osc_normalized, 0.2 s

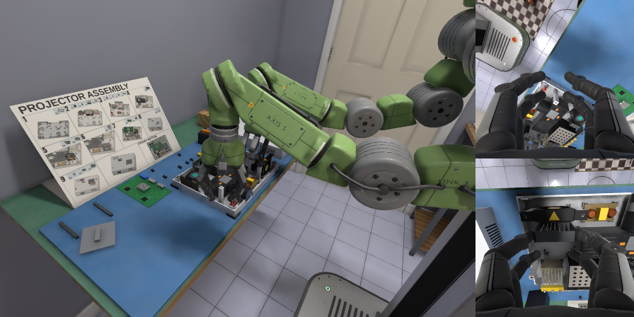R 532 -23 82, 0 0 -100, 0 100 0, 60, tips 18 -37 147, 18 39 147, -18 32 146, -18 -32 146. L 469 256 129, 0 0 -100, 84 54 0, 28, tips 19 22 146, 18 -22 146, -18 -22 146, -18 22 146. Base. Camera 213 622 506, 43 -73 -53, -84 -54 6

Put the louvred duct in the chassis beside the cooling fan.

[0.003, -0.004, -0.044, 0.001, 0.001, 0.007, 0.29, 0.000, 0.013, -0.003, 0.000, -0.020, -0.004, 0.000, -0.019, -0.003, 0.000, 0.019, -0.003, 0.000, 0.000, 0.000, 0.000, 0.000, 0.000, 0.56, 0.000, 0.000, 0.000, 0.000, 0.000, 0.000, 0.000, 0.000, 0.000, 0.000, 0.000, 0.000, 0.000, 0.000, 0.000]
